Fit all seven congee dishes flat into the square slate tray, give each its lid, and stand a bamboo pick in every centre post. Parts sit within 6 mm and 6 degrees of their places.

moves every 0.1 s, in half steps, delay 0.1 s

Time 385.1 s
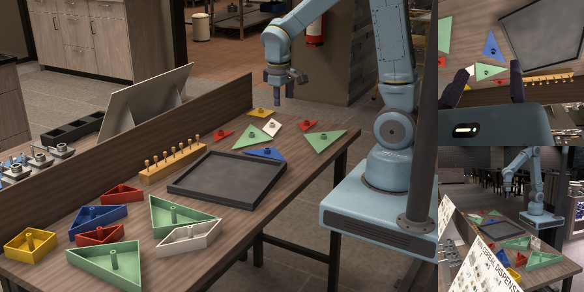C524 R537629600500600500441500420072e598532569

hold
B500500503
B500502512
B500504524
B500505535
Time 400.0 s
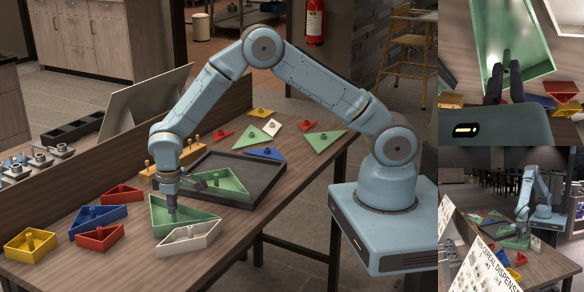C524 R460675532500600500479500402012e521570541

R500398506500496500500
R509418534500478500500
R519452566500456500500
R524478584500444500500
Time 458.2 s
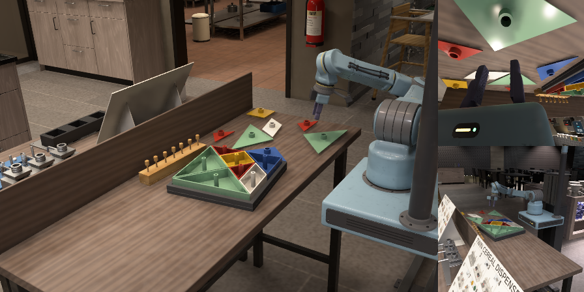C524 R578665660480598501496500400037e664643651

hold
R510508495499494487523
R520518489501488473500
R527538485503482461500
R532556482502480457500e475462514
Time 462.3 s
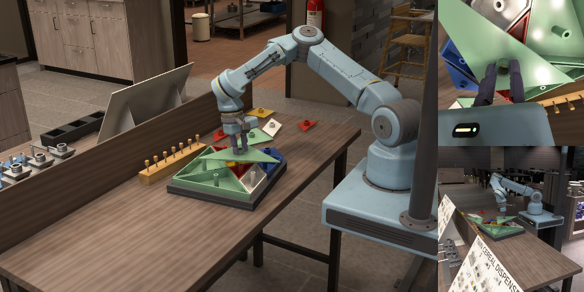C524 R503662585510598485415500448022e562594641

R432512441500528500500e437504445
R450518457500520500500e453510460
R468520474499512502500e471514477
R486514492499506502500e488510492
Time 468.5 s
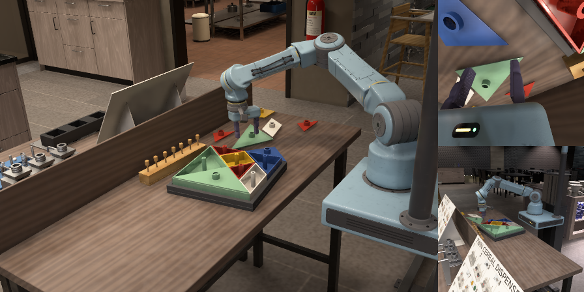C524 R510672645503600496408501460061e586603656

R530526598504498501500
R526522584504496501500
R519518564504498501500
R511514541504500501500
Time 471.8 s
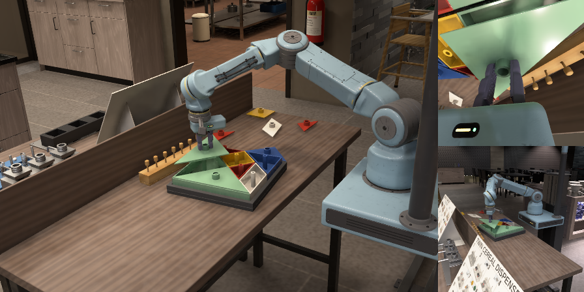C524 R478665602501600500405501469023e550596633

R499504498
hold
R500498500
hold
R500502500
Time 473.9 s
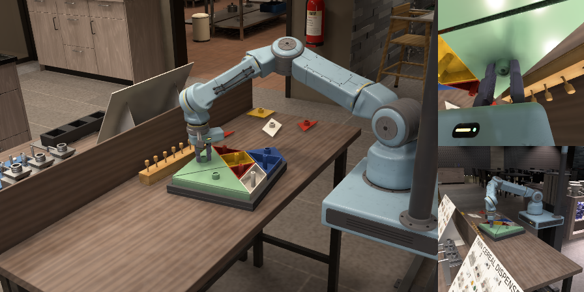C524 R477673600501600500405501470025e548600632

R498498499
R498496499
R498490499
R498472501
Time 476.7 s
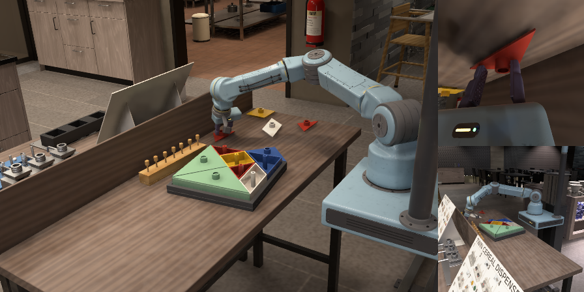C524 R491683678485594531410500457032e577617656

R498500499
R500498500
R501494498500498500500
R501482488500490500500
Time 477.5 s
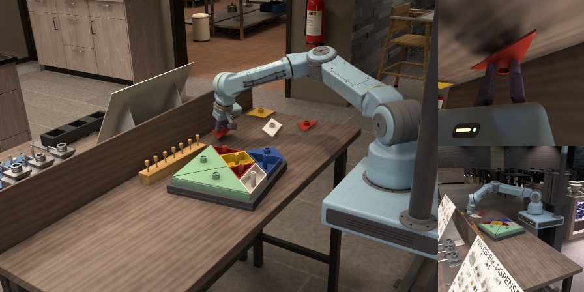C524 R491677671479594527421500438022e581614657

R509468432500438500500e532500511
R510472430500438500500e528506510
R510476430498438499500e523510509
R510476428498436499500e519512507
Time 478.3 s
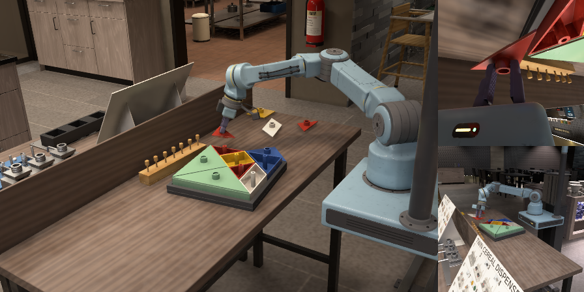C524 R495666639466594499506500400022e590617660

R512488430498436499500
R510494434498442499500
R510502445500452500500
R507510460500464500500
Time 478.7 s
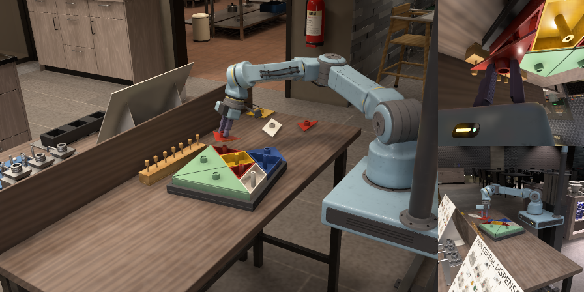C524 R497664625471594483549500413022e588621661

R505516476500478500500e492530500
R503512488500490500500e494520498
R501504496
hold
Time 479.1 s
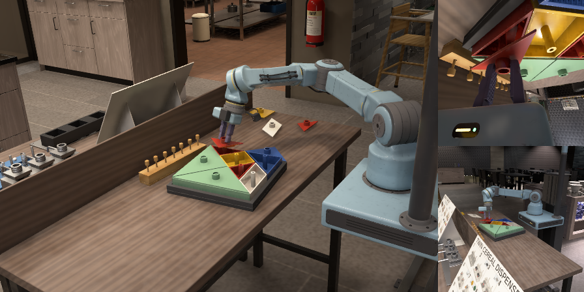C524 R498666620473594479561500421022e586626660

hold
R500500500500500500500
R500502500
R501504502500498500500
R501508502
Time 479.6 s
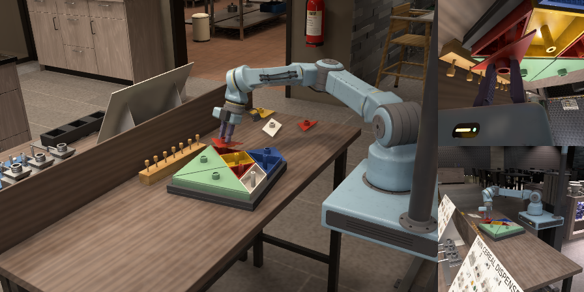C524 R498666620473594479561500421022e586626660

R500510500
R501512498
R500512500
R500510500
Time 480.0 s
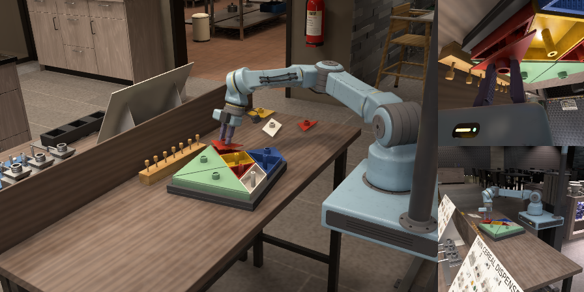C524 R498668620473594479562500422022e586627660

R500510500
R500512500
R499512502
R500510500
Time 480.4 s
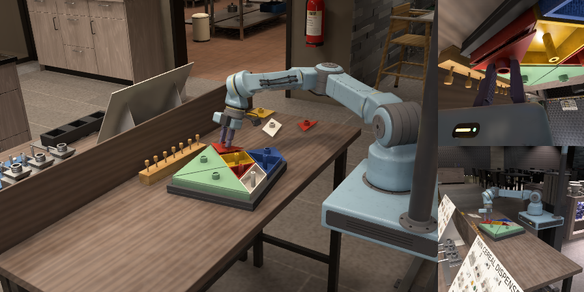C524 R498671620473594479562500422022e586629660

R500506500
R500504500
hold
hold
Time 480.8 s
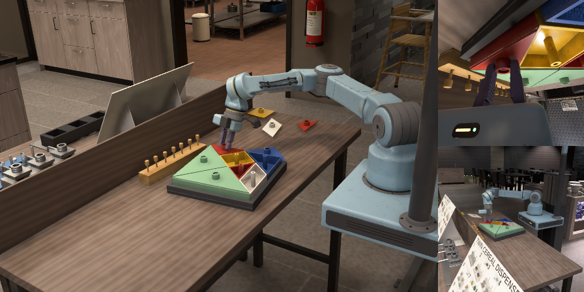C524 R498672620473594479562500422022e586630661

R500500500500500500538
R500498500
R500496500
R501496498
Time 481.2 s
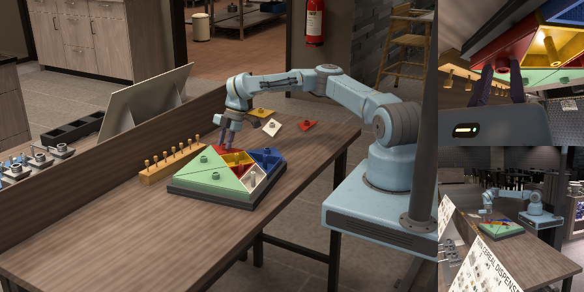C524 R498672620473594479562500422035e586630661

R501496498
R501492498
R502474501
R509458507500502500500e506470500
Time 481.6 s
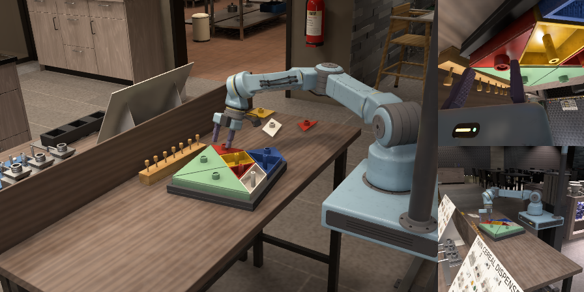C524 R498670620473594479562500422061e586629660

R532468532503514497500e537470509
R562490561506524493500e570474516
R577504578505530491500e587476516
R583510582505534489500e592474512
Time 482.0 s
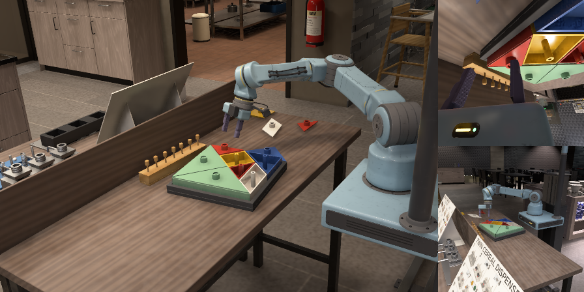C524 R508665629474595485551500414061e595623662

R585512582505534489500e590476507
R587514583505534489500e586484504
R585516582503534488500
R585518582503534488500
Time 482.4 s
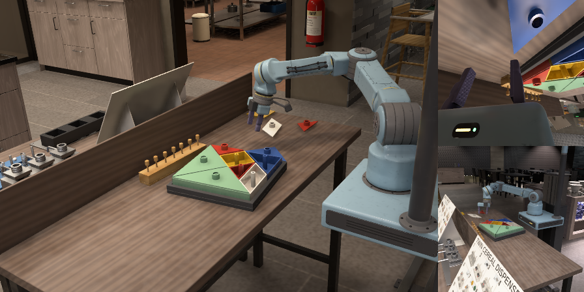C524 R527668647479598494527500404061e615618664

R585516582503532488500e575488492
R585516582501532488500e569494491
R585520582499534487500e563492489
R585520580501534488500e560492488
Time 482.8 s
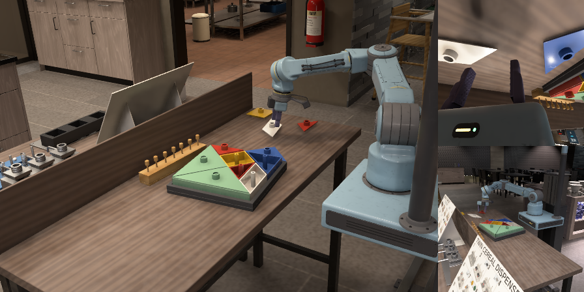C524 R546672664487599499501499400061e632616662

R583518580501532488500e551494488
R582518577499532489500e545496488
R577520572499530489500e534500491
R566518560498526491500e527504493
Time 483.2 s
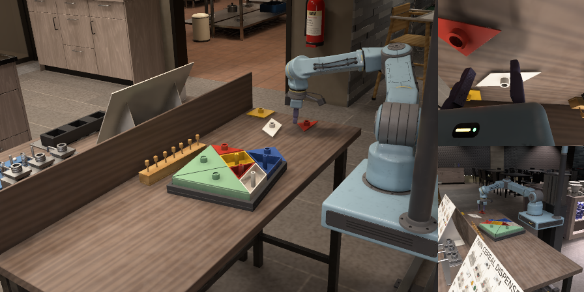C524 R565676681496600501477500403061e643614659

R548516545498520493500
R531510530499512496500
R515506515501506498500
hold
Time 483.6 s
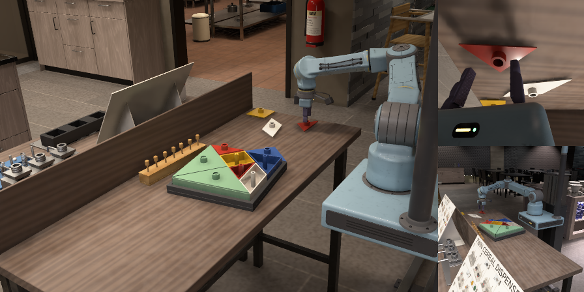C524 R575679690500600500464500407061e648615658

R500500500
hold
R500502500500500500460
R501516504500500500460
R502530509500500500460
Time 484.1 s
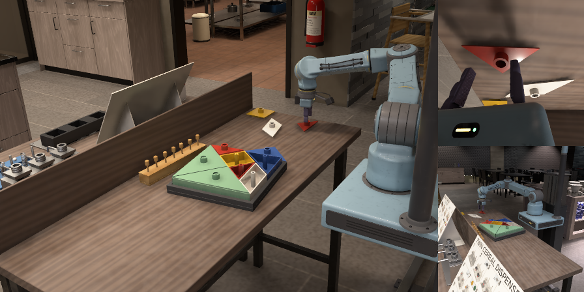C524 R575679690500600500463500407060e648615658

R500524506500500500460
R501510502500500500461
hold
R500498500
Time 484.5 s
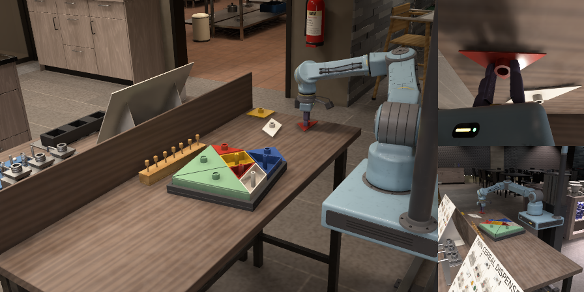C524 R575684691500600500464500407023e648618658

R500496500
R499494498
R490486483
R477476464501498498500e490478499
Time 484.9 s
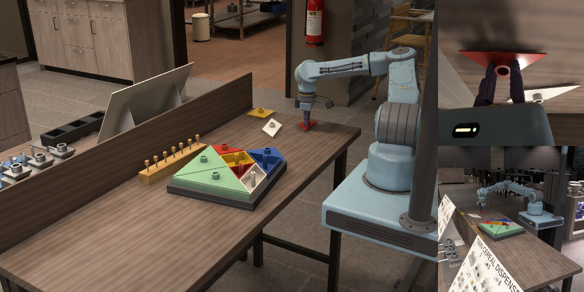C524 R575683691500600500463500407022e648618658

R462470437501496498500e484470499
R449472415500496500500e473462501
R443474402498496499500e460458501
R438476397498496499500e449458502
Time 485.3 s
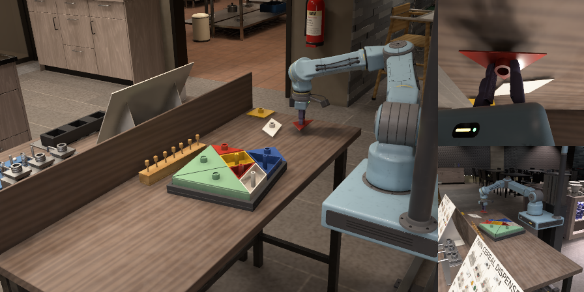C524 R567677678501600501465501406022e644611658

R437476395500496500500e439460501
R437478395499496502500e434462500
R437480395498496501500e428462498
R437480395498496499500e418462495
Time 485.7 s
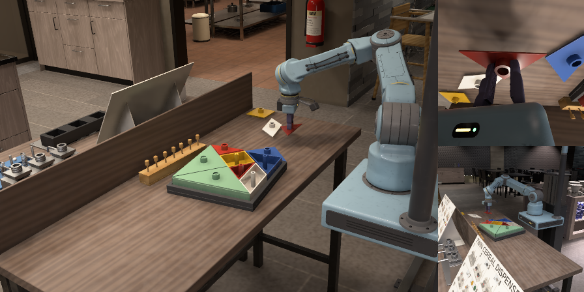C524 R553672656500600500468501405022e631602659

R437480395500494500500e411466491
R438482395500494500500e408468486
R437484395e401472482
R437486395500496500500e400474478
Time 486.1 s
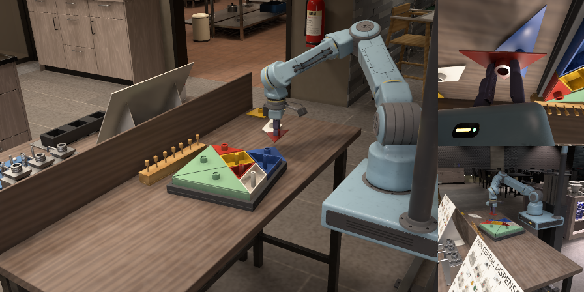C524 R538668633501600500472500404022e612594657

R437486395e397474468
R437486395500496500500e394476462
R437490395498494499500e394484457
R437492395e397488452
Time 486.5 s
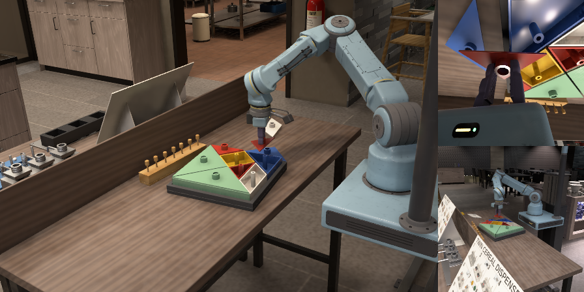C524 R524665610501600501474501403022e589588650

R443498402499496502500e406494450
R449502415499496502500e418500454
R463510440e439508466
R477516462500498500500
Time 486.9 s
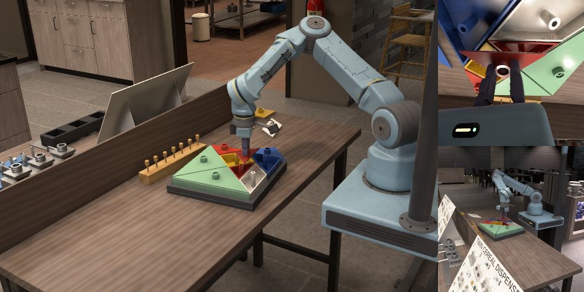C524 R511664589500600500477500403022e567587640

R490512483
hold
hold
hold
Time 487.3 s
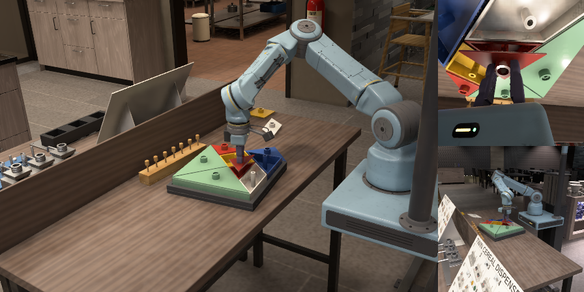C524 R507667584500600500478500402022e561588637

hold
R499502502
R499504502
R500508500
R500510500
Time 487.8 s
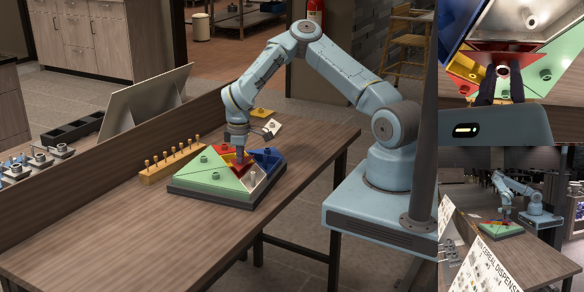C524 R507667584500600500478500402022e562589637

R500510500
R500510500
R500512500
R500512500
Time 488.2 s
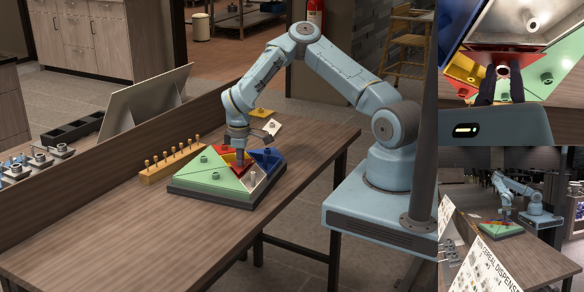C524 R507670584500600500478500402022e561590637

R500510500
R500510500
R500510500
R500506500
